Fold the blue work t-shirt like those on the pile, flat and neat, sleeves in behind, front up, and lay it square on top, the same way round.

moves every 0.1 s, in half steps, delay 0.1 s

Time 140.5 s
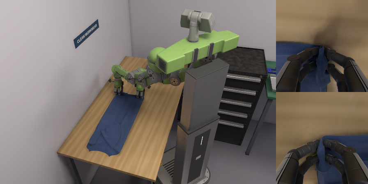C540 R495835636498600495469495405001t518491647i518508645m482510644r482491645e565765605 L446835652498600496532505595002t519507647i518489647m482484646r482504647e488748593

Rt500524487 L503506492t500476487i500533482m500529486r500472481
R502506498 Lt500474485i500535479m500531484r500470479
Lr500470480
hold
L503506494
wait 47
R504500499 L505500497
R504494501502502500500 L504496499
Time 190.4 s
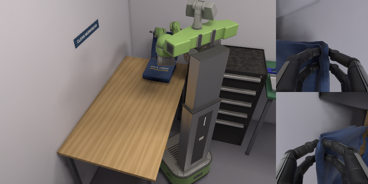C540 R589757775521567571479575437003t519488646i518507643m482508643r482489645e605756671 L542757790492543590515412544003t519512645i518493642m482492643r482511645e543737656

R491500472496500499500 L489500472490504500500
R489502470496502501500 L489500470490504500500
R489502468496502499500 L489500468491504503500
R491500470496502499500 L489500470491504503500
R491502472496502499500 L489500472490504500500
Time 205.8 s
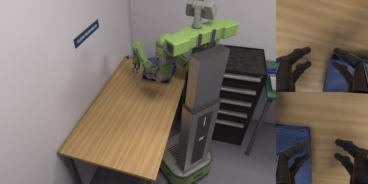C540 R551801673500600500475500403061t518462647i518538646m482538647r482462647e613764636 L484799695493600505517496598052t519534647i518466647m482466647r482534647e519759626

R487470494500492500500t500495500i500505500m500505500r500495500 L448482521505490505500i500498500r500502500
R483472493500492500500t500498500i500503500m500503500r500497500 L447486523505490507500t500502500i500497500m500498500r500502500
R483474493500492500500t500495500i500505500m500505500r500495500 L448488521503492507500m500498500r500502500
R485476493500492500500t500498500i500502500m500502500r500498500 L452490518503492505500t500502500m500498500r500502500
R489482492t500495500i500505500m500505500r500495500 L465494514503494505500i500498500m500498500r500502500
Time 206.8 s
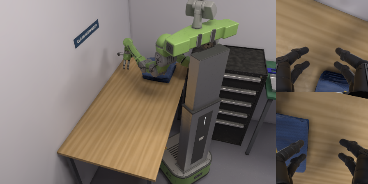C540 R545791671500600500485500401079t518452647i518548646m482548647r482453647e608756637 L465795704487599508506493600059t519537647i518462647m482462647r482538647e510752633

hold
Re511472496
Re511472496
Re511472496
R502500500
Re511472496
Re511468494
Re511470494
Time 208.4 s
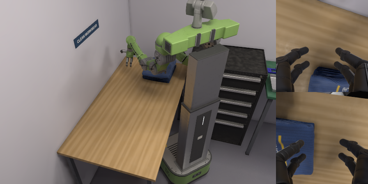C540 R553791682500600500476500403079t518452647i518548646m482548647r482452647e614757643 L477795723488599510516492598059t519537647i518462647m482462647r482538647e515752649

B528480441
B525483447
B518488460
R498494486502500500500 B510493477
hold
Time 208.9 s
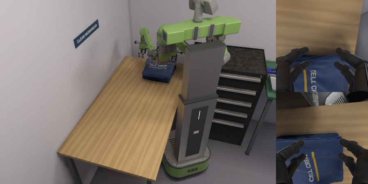C540 R574792703499600499460499408079t518452647i518548646m482548647r482452647e625757652 L505795756489599511532493594059t519537647i518462647m482462647r482538647e529752675

hold
hold
hold
hold
hold
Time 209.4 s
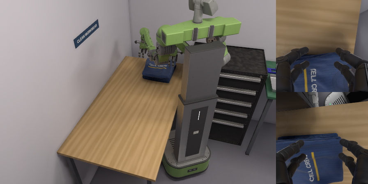C540 R572791702500600500460500408079t518452647i518548646m482548647r482452647e625757653 L504795755490599511532492594059t519537647i518462647m482462647r482538647e529752675

hold
hold
L501496494
hold
L498502502
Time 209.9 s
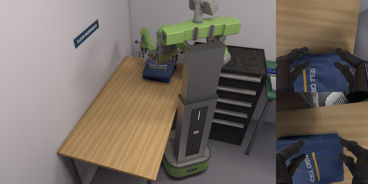C540 R573791702500600500460500408079t518452647i518548646m482548647r482452647e625757653 L504795755489599512532492594059t519537647i518462647m482462647r482538647e529752675

L495508505
L492516509502500500500
L490524512504500501500
L487530516506498501500
L487532516
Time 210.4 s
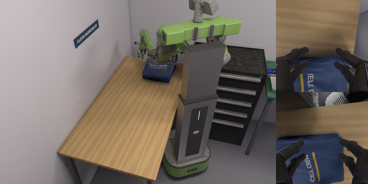C540 R573791702500600500460500408079t518452647i518548646m482548647r482452647e625757653 L501801758489599513532491594059t519537647i518462647m482462647r482538647e528752676

L489536514504500501500
L494536513506500501500
L496538510
L499538508
L501538506
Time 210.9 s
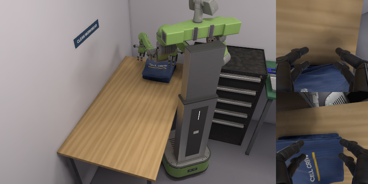C540 R573791702500600500460500408079t518452647i518548646m482548647r482452647e625757653 L499811762489598515531489594059t519537647i518462647m482462647r482538647e527752678

L503540505502500500500
L503540505
L503538505
L502532502
L502524498
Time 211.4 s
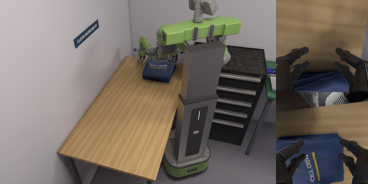C540 R573791702500600500460500408079t518452647i518548646m482548647r482452647e625757653 L500822764489598516531488594059t519537647i518462647m482462647r482538647e527751680

L503514496
hold
hold
hold
L502498498
L506498499
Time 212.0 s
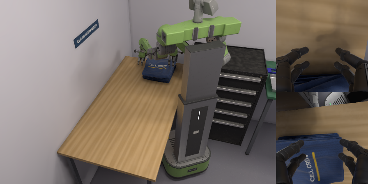C540 R573791702500600500460500408079t518452647i518548646m482548647r482452647e625757653 L500825764489598516531488594059t519537647i518462647m482462647r482538647e527752680

L509496497498500502500
L511496496
L515494496497500504500
L517494495
L515494495497500504500
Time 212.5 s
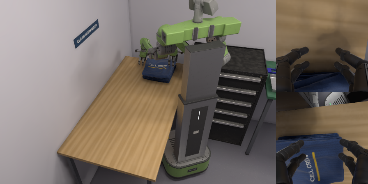C540 R573791702500600500460500408079t518452647i518548646m482548647r482452647e625757653 L503824764487598514532491594059t519537647i518462647m482462647r482538647e529752680

L515496495495500503500
L515494496
L515494495498500502500
L515494495496500501500
L515494495
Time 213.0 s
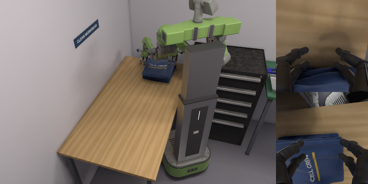C540 R573791702500600500460500408079t518452647i518548646m482548647r482452647e625757653 L507823763485598511532494595059t519537647i518462647m482462647r482538647e531751681

L515494495498500502500
L516494493496500501500
L513490494
L513490494
L511492494498500500500
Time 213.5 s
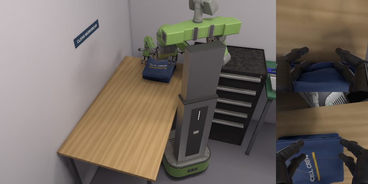C540 R573791702500600500460500408079t518452647i518548646m482548647r482452647e625757653 L510821762484598509532497595059t519537647i518462647m482462647r482538647e533752680

L509492493
L509494495
L507496497498500502500
L505496497
L503496496500500500500r500501499
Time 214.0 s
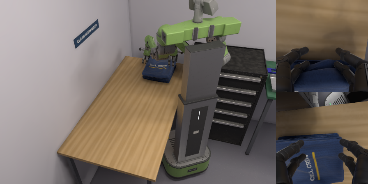C540 R573791702500600500460500408079t518452647i518548646m482548647r482452647e625757653 L512820761484598507532498595059t519537647i518462647m482462647r482538647e534751681

hold
hold
hold
L496498499
L492498501
L484496501502500500500
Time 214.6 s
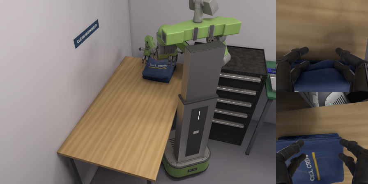C540 R573791702500600500460500408079t518452647i518548646m482548647r482452647e625757653 L511820762484598507531498595059t519538647i518462647m482462647r482538646e533751681

L479494502502500498500r500500501
L477488502502500498500
L478484500
L482480497502500500500
L485474495
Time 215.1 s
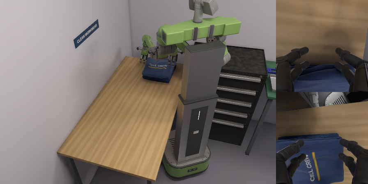C540 R573791702500600500460500408079t518452647i518548646m482548647r482452647e625757653 L505817763485598509531496595059t519538647i518462647m482462647r482538647e530750681

L487472496502500500500
L490468496502500498500
L495470495
L497472493
L497470491
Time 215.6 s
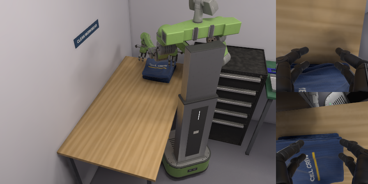C540 R573791702500600500460500408079t518452647i518548646m482548647r482452647e625757653 L502810762486598510532495595059t519538647i518462647m482462647r482538647e529750680

L498472489
L498472487
L500476488
L502480490
L501486494
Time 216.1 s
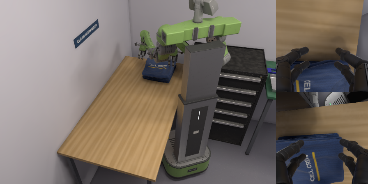C540 R573791702500600500460500408079t518452647i518548646m482548647r482452647e625757653 L502803760485598510532495595060t519538647i518462647m482462647r482538647e529751678

L501494494
L501496496
hold
hold
Rt500495500i500505500m500505500r500495500 L501496496t500506500i500495500m500495500r500505500
Rt500489500i500511500m500511500r500489500 L501492494t500511500i500489500m500489500r500510500
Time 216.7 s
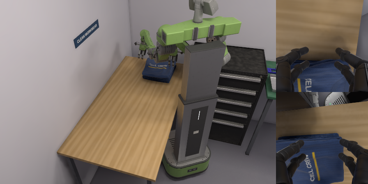C540 R573791702500600500460500408081t518451647i518548646m482548647r482452647e625757653 L502802759486598510531495595061t519539647i518461647m482462647r482539647e529751678

Rt500485500i500516500m500516500r500484500 L501490492t500516500i500484500m500484500r500515500
R501498496t500484500i500518500m500518500r500482500 L500488490498500498500t500517500i500482500m500482500r500518500
Rt500487501i500517500m500517500r500483500e500492500 L500486486t500518500i500482500m500481500r500519500e495496503
L500484486t500518499i500482499m500481499r500519499e496504497
R501498496t500493500 L500484486498500498500t500513500i500484499m500484499r500516499e496502497
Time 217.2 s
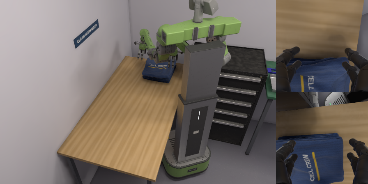C540 R573791702500600500460500408126t518430647i518573647m482573647r482427647e625756652 L501799756487599509531495595113t519565647i518436647m482436647r482564647e529751677

Rt500496499 L498482486t500508500e496498501
L500482486498500498500t500505500e496494497
R503498496e502488498 L500484486498500498500t500502499e498498500
L498482486498500498500
R501498496 L498482486498500498500
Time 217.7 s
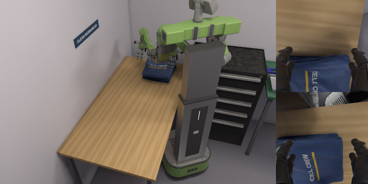C540 R573791702500600500460500408126t518426647i518574647m482574647r482426647e626754652 L501795753489599508531495595126t519574646i518426646m482426646r482574646e528752675

L501484484498500498500
R501496496 L500482486498500498500
L498484486496500497500
L500482486
R500498498 L500484488498500498500
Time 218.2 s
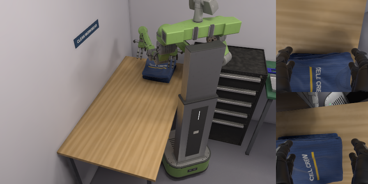C540 R572791701500600500460500408126t518426647i518574647m482574647r482426647e626754652 L501791750491599507531496595126t519574646i518426646m482426646r482574646e527751674

L500486490
L500490490
L501492492
R503498496
hold
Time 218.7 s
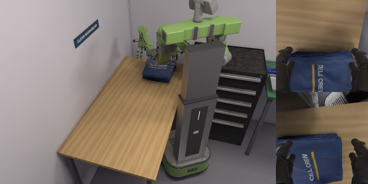C540 R572790701500600500460500408126t518426647i518574647m482574647r482426647e626754652 L501789748492599506531496595126t519574646i518426646m482426646r482574646e527751673

hold
hold
B497501500
B488504500
R501498496 B476509500
B464513500
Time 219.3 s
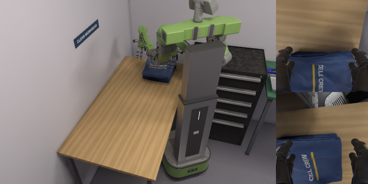C540 R572791699499600499460499408126t518426647i518574647m482574647r482426647e626754646 L500790746492600506531497595126t519574646i518426646m482426646r482574646e526751668

B454517500
L498494486500500498500 B447520500
B442521500
B442521500
B445520500
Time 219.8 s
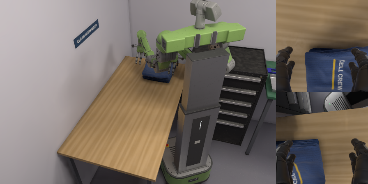C540 R569790668500600500460500408126t518426647i518574647m482574647r482426647e622754616 L497788715493600506531496595126t519574646i518426646m482426646r482574646e523750638

B450518500
B458515500
B468512500
B480508500
hold
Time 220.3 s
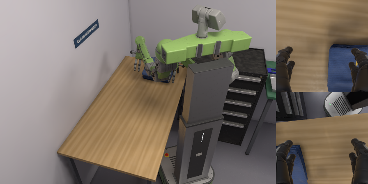C540 R566790643500600500460500408126t518426647i518574647m482574647r482426647e620754594 L494788690493600506531496595126t519574646i518426646m482426646r482574646e520750616

hold
hold
hold
hold
hold
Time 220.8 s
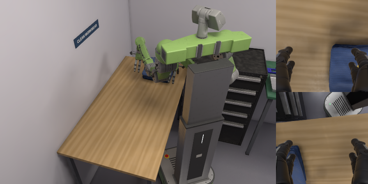C540 R566791645500600499460499408126t518426647i518574647m482574647r482426647e620754594 L494789691493600505531497595126t519574646i518426646m482426646r482574646e520750616

hold
hold
hold
hold
hold
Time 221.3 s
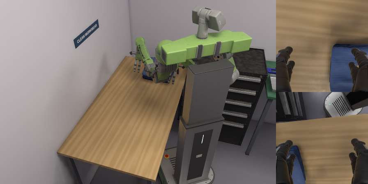C540 R566790643500600500460500408126t518426647i518574647m482574647r482426647e620754594 L494789690493600506531497595126t519574646i518426646m482426646r482574646e520750616

hold
hold
hold
hold
hold
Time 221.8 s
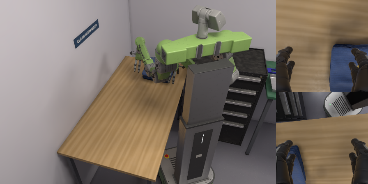C540 R566790643500600500460500408126t518426647i518574647m482574647r482426647e620754594 L494789690493600506531497595126t519574646i518426646m482426646r482574646e520750616

hold
hold
hold
hold
hold
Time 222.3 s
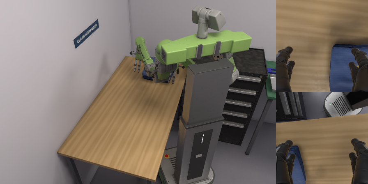C540 R566790643500600500460500408126t518426647i518574647m482574647r482426647e620754594 L494789690493600506531497595126t519574646i518426646m482426646r482574646e520750616

hold
hold
hold
hold
hold
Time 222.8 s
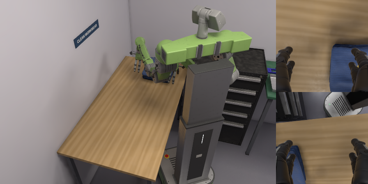C540 R566790643500600500460500408126t518426647i518574647m482574647r482426647e620754594 L494789690493600506531497595126t519574646i518426646m482426646r482574646e520750616

done
